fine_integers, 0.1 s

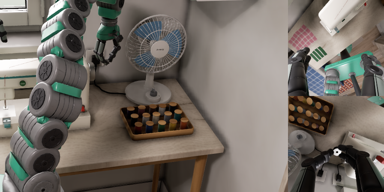R 645 -382 276, 1 0 -100, -64 77 -1, 10, tips 0 -14 145, 12 13 146, -12 13 146. L 436 4 445, 0 0 -100, -44 -90 0, 126, tips 0 75 145, 12 -74 147, -12 -74 147. Camera -989 -456 1114, 86 -4 -52, 0 -100 9
64492,-38239,27610,-10710,29469,-84,965,0,-1358,14493,1151,1288,14617,-1151,1346,14638,43638,377,44547,-30594,7110,11,12610,0,7515,14544,1152,-7410,14652,-1152,-7410,14652

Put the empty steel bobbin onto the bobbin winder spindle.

63444,-33823,30610,-8515,30240,14,0,0,-462,14186,1151,607,14347,-1152,559,14349,43637,395,44541,-30600,7109,0,12610,0,7516,14543,1152,-7410,14652,-1152,-7410,14652
